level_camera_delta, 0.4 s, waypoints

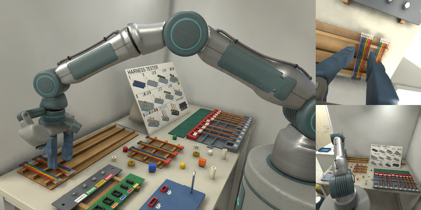R -277 425 651, -2 100 -4, -49 -4 -87, 37. Base. Camera 466, 3 31 95, 100 -8 0

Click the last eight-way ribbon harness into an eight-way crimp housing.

R500520499 B500500500
